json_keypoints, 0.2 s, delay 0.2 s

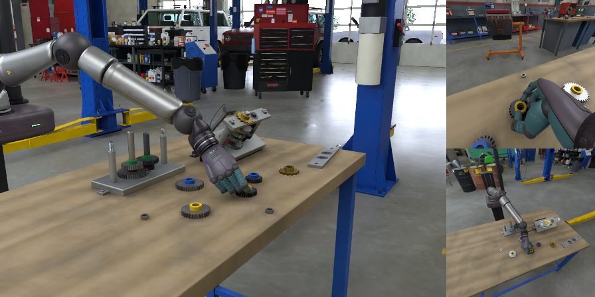R 856 195 871, 42 41 -81, 69 -72 0, 12, tips 19 27 107, 18 64 108, 7 44 69, -10 40 62, -21 39 56. Base. Camera 1371 -670 1256, -54 80 -27, 83 56 0
{"arm": {"points": [804.9, 146.5, 968.4, 844.7, 206.6, 871.1, 866.9, 183.7, 871.2], "thumb": [18.5, 27.0, 107.4], "index": [17.6, 63.8, 107.8], "middle": [6.6, 43.9, 69.3], "ring": [-9.7, 39.9, 61.7], "little": [-20.6, 38.8, 55.7]}, "base": [0.0, 0.0, 0.000]}

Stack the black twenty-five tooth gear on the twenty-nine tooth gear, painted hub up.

{"arm": {"points": [753.7, 149.2, 1014.2, 805.2, 197.8, 916.8, 816.8, 181.5, 916.8], "thumb": [19.3, 46.0, 97.8], "index": [21.5, 45.2, 97.6], "middle": [6.6, 43.9, 64.9], "ring": [-9.6, 40.3, 57.5], "little": [-20.5, 38.9, 53.2]}, "base": [0.2, 0.0, 0.000]}
